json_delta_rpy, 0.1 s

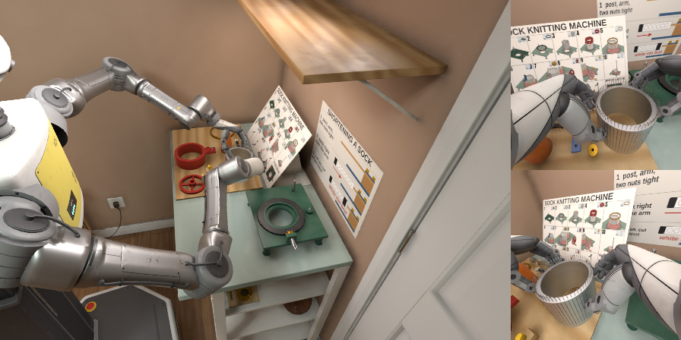R 671 188 119, -3 66 -75, 100 5 0, 52, tips 13 14 134, 24 82 135, 6 82 135, -11 78 131. L 665 300 121, 1 -49 -87, -100 -3 0, 50, tips 13 -16 134, 24 -85 135, 6 -81 134, -11 -79 131. Base. Camera 345 -651 898, 30 69 -66, 93 -37 4

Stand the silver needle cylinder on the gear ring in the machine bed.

{"right": {"position": {"x": 2.8, "y": -12.9, "z": 11.4}, "rotation": {"roll": 0.0, "pitch": -0.4, "yaw": 0.2}, "grip": 0.36}, "left": {"position": {"x": 2.6, "y": -13.0, "z": 11.6}, "rotation": {"roll": 0.1, "pitch": -0.1, "yaw": 0.1}, "grip": 0.35, "thumb": {"thumb_x": -0.1, "thumb_y": 1.5, "thumb_z": 0.1}, "middle": {"middle_x": 0.0, "middle_y": -1.0, "middle_z": 0.6}}}
